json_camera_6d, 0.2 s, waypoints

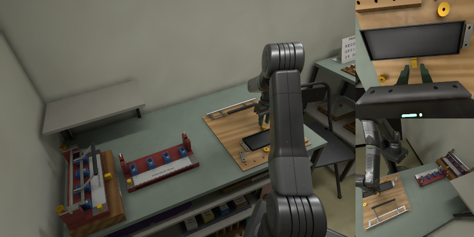R 443 19 1159, 10 77 63, -93 30 -22, 29. Base. Camera 851, -10 -77 -63
{"arm": {"position": [0.443, 0.019, 1.159], "rotation": [0.356, 0.563, -0.746, -0.929, 0.300, -0.217], "gripper": 0.029}, "base": [0.000, 0.000, 0.000]}

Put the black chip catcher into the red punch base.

{"arm": {"position": [0.445, 0.032, 1.168], "rotation": [0.357, 0.564, -0.745, -0.929, 0.301, -0.217], "gripper": 0.029}, "base": [0.000, 0.000, 0.000]}
